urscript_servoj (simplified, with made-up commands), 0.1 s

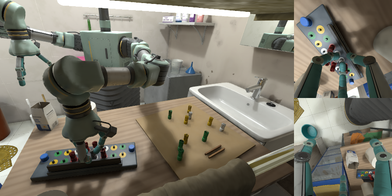R joints 106 25 -83 103 -116 124 127, 449 -82 202, 0 0 -100, 0 100 0, 142, tips 0 -82 147, 71 41 147, -71 41 147. L joints 85 42 -75 71 -141 123 18, 596 336 71, 0 0 -100, 84 53 0, 21, tips 0 19 147, 16 -9 146, -15 -10 146. Torso joints 257. Base. Camera 784 590 413, -81 -32 -48, -38 92 3
right: servoj([1.8418, 0.4414, -1.4469, 1.8047, -2.0324, 2.1664, 2.2187])
right: rq_move(0)
right: set_thumb([0.000, -0.082, 0.147])
right: set_index([0.071, 0.041, 0.147])
right: set_middle([-0.071, 0.041, 0.147])
left: servoj([1.4763, 0.7271, -1.3073, 1.2342, -2.4534, 2.1429, 0.3079])
left: rq_move(217)
left: set_thumb([0.000, 0.019, 0.147])
left: set_index([0.016, -0.009, 0.146])
left: set_middle([-0.015, -0.010, 0.146])
set_torso([0.257])
set_base([0.000, 0.000, 0.0000])

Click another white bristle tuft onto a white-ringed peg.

left: servoj([1.4649, 0.8937, -1.2933, 1.4532, -2.4269, 2.1769, 0.3444])
left: rq_move(211)
left: set_thumb([0.000, 0.021, 0.146])
left: set_index([0.018, -0.010, 0.146])
left: set_middle([-0.018, -0.011, 0.146])
set_base([0.000, 0.000, -0.0001])
